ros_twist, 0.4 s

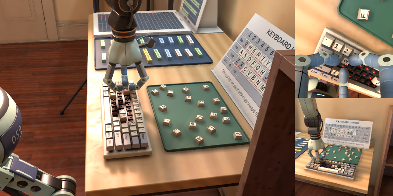R 336 87 38, 0 -1 -100, 5 -100 1, 19, tips 0 -17 133, 16 9 133, -16 9 133. Base. Camera 325 -637 480, 8 83 -55, 100 -9 1

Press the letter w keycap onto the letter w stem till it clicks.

twist: {linear: {x: 0.001, y: -0.008, z: 0.000}, angular: {x: 0.00, y: 0.00, z: 0.00}}
gripper: {position: 0.006}
thumb: {thumb_x: 0.000, thumb_y: 0.009, thumb_z: 0.000}
index: {index_x: -0.013, index_y: -0.007, index_z: 0.000}
middle: {middle_x: 0.013, middle_y: -0.007, middle_z: 0.000}
cmd_vel: {linear: {x: 0.000, y: 0.000}, angular: {z: 0.000}}
